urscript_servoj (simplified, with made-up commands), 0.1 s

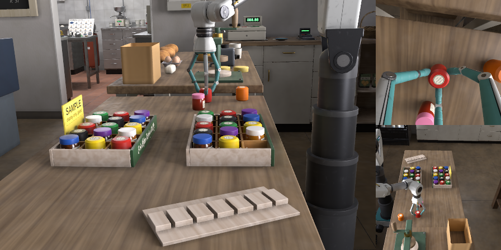R joints 82 76 -111 125 71 -68 -109, 417 -371 45, 0 0 -100, -95 31 0, 41, tips 0 -26 199, 24 14 199, -23 14 199. Torso joints 462. Base. Camera 215 1188 351, 17 -95 -27, -99 -17 -3
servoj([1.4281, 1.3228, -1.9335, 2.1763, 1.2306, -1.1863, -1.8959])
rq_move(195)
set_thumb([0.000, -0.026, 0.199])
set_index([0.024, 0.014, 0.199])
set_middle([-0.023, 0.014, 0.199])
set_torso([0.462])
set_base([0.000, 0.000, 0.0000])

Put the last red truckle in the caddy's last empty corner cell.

servoj([1.4672, 1.3426, -1.9014, 2.2133, 1.2746, -1.2437, -1.8905])
rq_move(218)
set_thumb([0.000, -0.006, 0.193])
set_index([-0.002, -0.001, 0.189])
set_middle([0.004, -0.002, 0.189])
set_base([0.000, 0.000, 0.0001])
